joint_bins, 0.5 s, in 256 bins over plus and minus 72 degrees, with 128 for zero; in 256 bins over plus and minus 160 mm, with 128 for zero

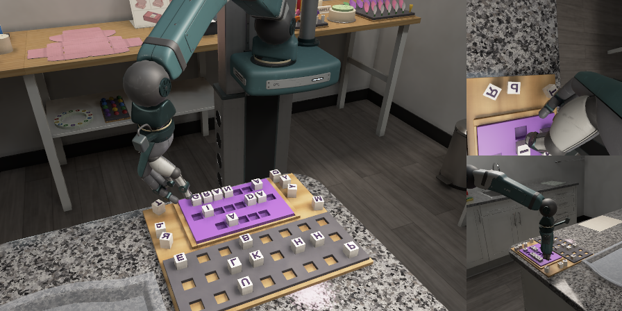R joints 43 51 66 69 89, 523 -392 71, 34 51 -79, -59 -54 -60, 15, tips 16 26 124, 15 68 126, 6 43 74. Torso joints 682. Base. Camera 1143 -484 561, -80 26 -54, 31 95 0

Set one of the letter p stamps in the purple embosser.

130 123 142 82 75 38 128 128 128 128 128 128 128 128 128 128 128 128 128
